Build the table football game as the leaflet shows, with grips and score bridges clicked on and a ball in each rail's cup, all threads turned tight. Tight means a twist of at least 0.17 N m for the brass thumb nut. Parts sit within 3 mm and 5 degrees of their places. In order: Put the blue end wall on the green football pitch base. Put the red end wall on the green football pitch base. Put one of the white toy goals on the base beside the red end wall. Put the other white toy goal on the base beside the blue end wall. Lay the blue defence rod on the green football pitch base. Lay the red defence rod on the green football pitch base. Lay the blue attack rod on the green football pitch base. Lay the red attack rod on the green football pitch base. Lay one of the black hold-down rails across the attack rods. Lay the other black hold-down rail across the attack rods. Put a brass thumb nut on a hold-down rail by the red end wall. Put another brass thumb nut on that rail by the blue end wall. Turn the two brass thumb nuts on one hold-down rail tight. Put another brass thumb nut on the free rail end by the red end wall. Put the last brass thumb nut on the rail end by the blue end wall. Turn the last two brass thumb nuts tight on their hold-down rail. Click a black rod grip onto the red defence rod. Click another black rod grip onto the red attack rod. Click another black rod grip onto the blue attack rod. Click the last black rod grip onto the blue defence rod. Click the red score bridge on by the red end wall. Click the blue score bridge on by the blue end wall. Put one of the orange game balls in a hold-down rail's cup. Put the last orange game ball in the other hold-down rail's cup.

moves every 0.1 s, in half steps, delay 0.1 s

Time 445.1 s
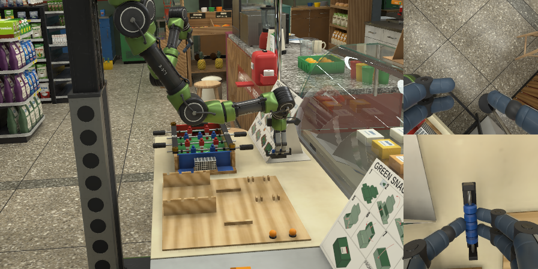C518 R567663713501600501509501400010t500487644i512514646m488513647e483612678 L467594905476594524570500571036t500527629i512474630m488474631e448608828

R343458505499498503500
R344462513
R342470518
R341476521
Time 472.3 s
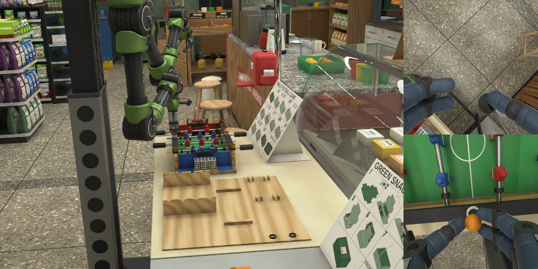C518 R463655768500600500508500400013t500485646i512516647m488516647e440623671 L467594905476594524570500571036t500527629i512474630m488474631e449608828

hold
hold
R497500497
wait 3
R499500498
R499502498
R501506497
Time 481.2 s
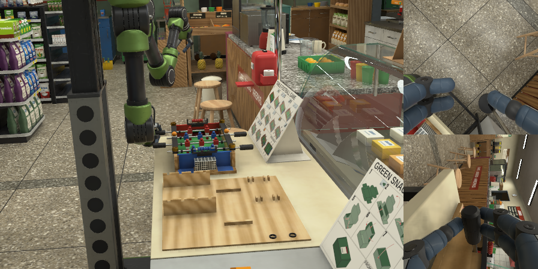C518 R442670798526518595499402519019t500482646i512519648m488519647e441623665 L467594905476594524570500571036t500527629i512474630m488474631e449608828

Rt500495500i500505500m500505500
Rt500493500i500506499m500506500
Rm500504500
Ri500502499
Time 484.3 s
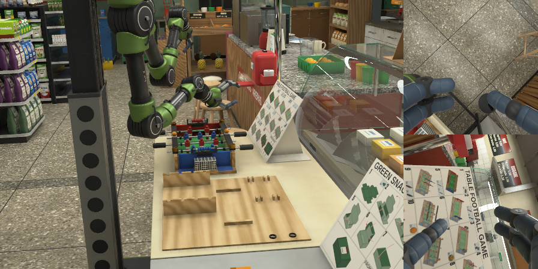C518 R532622783584502554509401489059t500461646i512538647m488538647e444622678 L467594905476594524570500571036t500527629i512474630m488474631e449608828

hold
hold
hold
hold
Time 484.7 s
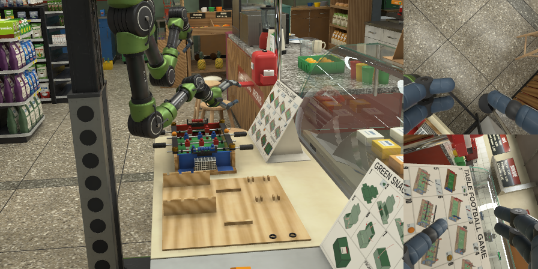C518 R533622783585501553509401489059t500461646i512538647m488538647e444622678 L467594905476594524570500571036t500527629i512474630m488474631e449608828

hold
hold
hold
hold
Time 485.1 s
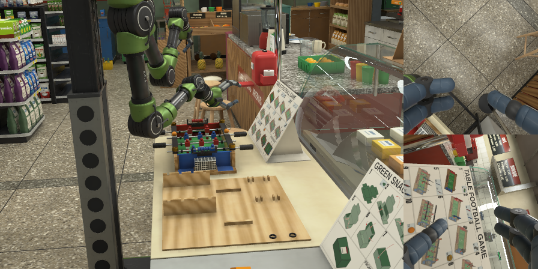C518 R533622783585501553509401489059t500461646i512538647m488538647e444622678 L467594905476594524570500571036t500527629i512474630m488474631e449608828

done
